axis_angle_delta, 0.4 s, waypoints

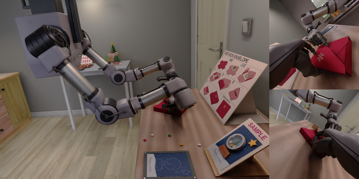R 523 -86 10, -5 33 -94, 10 94 33, 0, tips 33 78 95, 26 110 121, 5 40 64, -11 38 59, -27 37 54. L 585 27 40, 7 -42 -90, 0 90 -43, 34, tips 15 -13 124, 23 -80 126, 5 -43 75, -11 -40 66, -27 -38 59. Base. Camera 315 -911 456, 3 94 -33, 99 -7 -10

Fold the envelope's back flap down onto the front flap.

right position: 0.0 0.0 -0.1; rotation: -0.98 -0.06 -0.18 0.3; gripper: 0.0; thumb: 0.0 0.0 0.0; index: 0.0 -0.3 0.1; middle: 0.0 0.0 0.0; ring: 0.0 0.0 -0.1; little: 0.0 0.0 0.0
left position: -0.1 -0.3 -0.1; rotation: 0.99 -0.16 0.00 1.8; gripper: 3.3; thumb: 0.0 0.0 0.1; index: 0.1 0.1 0.0; middle: 0.0 0.0 0.0; ring: 0.0 0.0 0.0; little: 0.0 -0.1 0.0
base: 0.0 0.0 0.0
